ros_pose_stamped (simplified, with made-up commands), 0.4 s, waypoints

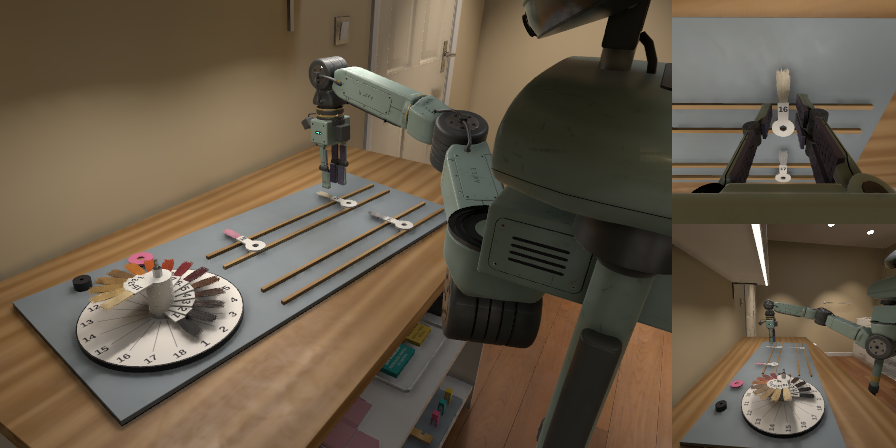R 716 -395 69, -8 1 -100, -16 -99 0, 30. Base. Camera 120 564 518, 46 -76 -45, -85 -53 3
pose: {position: {x: 0.7164, y: -0.3949, z: 0.0689}, orientation: {x: -0.996, y: 0.081, z: 0.038, w: 0.003}}
gripper: {position: 0.0303}
base: {forward: 0.0000, left: 0.0000, turn_left: 0.000}

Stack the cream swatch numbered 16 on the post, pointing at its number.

pose: {position: {x: 0.7173, y: -0.3936, z: 0.0358}, orientation: {x: -0.996, y: 0.077, z: 0.036, w: 0.001}}
base: {forward: 0.0001, left: 0.0000, turn_left: 0.000}
